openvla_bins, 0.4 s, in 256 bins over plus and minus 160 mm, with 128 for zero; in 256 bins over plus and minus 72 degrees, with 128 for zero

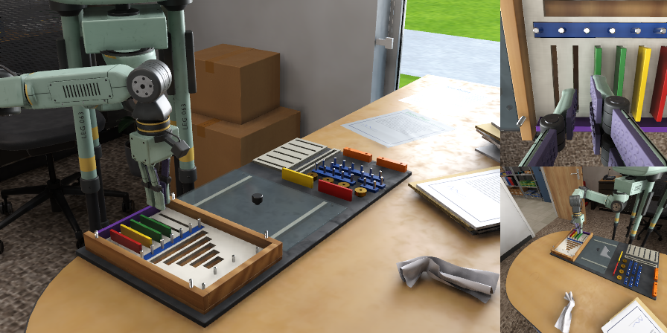R -183 63 1235, 2 91 42, -64 33 -69, 12. Base. Camera 668, -1 -91 -42

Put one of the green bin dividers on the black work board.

120 134 124 128 128 128 26 128 128 128
